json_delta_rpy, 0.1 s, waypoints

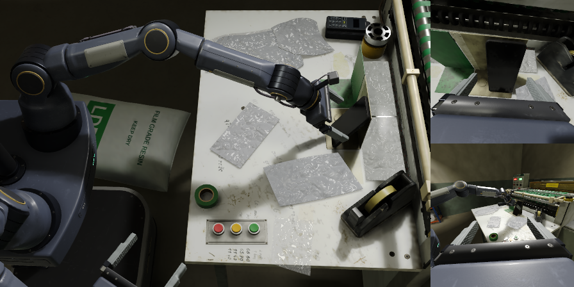R 429 -287 275, 50 86 -7, 87 -50 5, 110. L 843 157 97, 71 2 -71, 3 -100 0, 110. Camera 615 -605 1232, -7 51 -86, 100 5 -5

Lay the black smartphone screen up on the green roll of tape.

{"right": {"position": {"x": -0.2, "y": 0.9, "z": -0.1}, "rotation": {"roll": 0.0, "pitch": -0.1, "yaw": 0.0}}, "left": {"position": {"x": 24.2, "y": 0.3, "z": -17.1}, "rotation": {"roll": 0.0, "pitch": -0.1, "yaw": 0.0}}}
